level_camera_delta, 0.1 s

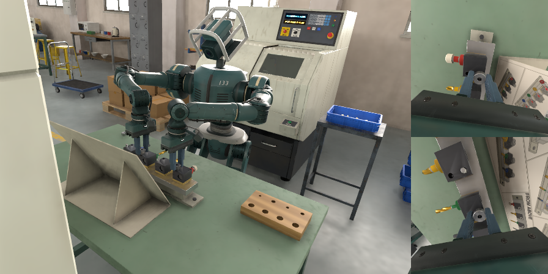R -220 506 971, 0 100 -1, -65 -1 -76, 26. L -74 506 867, 0 100 0, -66 0 -76, 26. Base. Camera 631, 2 41 91, 100 -6 0

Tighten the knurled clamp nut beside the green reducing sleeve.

R500501501500558499474 L500500500500557500474 B500500500
